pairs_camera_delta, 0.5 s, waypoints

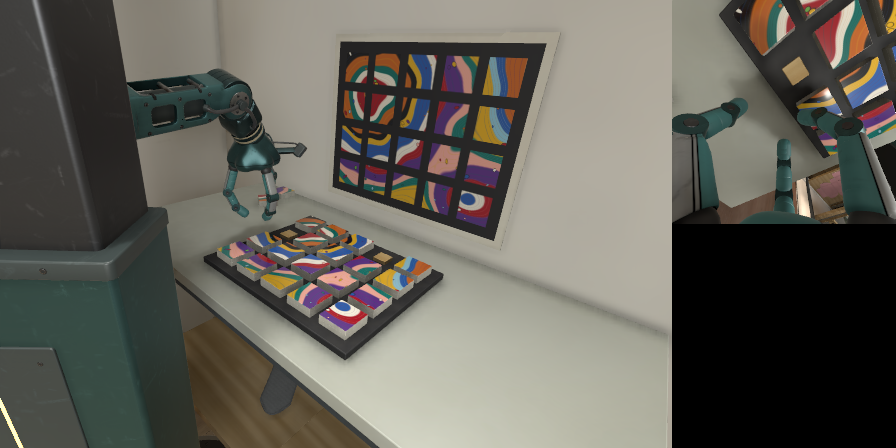R -160 -31 736, -1 90 45, -28 42 -86, 57, tips 0 -56 153, 24 14 153, -24 14 152. Base. Camera 1194, 6 -91 -41

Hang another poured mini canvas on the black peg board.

position x=-11 y=-55 z=+124 rotation rx=-0.9 ry=-19.8 rz=-7.9 grip=-1 thumb thumb_x=+0 thumb_y=+0 thumb_z=+0 index index_x=+0 index_y=+0 index_z=+0 middle middle_x=+0 middle_y=+0 middle_z=+0 | base forward=+0 left=+0 turn_left=+0.0
